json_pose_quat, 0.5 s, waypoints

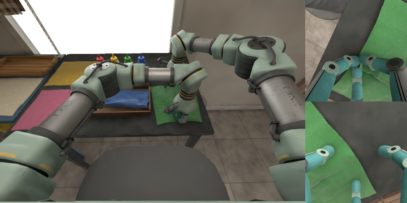R 649 -119 29, 9 1 -100, 54 -84 4, 86, tips 0 -51 147, 44 25 147, -44 25 147. L 408 -130 16, -8 0 -100, 46 89 -4, 5, tips 0 16 145, 3 1 145, -11 -4 146. Base. Head 0 50. Camera 104 -1 511, 64 0 -77, 0 -100 0
{"right": {"position": [0.649, -0.119, 0.029], "rotation": [0.009, 0.959, 0.281, 0.045], "gripper": 0.086, "thumb": [0.000, -0.051, 0.147], "index": [0.044, 0.025, 0.147], "middle": [-0.044, 0.025, 0.147]}, "left": {"position": [0.408, -0.130, 0.016], "rotation": [0.041, -0.237, -0.971, 0.012], "gripper": 0.005, "thumb": [0.000, 0.016, 0.145], "index": [0.003, 0.001, 0.145], "middle": [-0.011, -0.004, 0.146]}, "base": [0.000, 0.000, 0.000], "head": [-0.001, 0.873]}

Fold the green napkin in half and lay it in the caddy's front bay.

{"right": {"position": [0.652, -0.117, 0.030], "rotation": [0.013, 0.957, 0.286, 0.043]}, "left": {"gripper": 0.000, "thumb": [0.000, 0.013, 0.143], "index": [-0.008, 0.004, 0.139], "middle": [0.000, 0.000, 0.140]}}
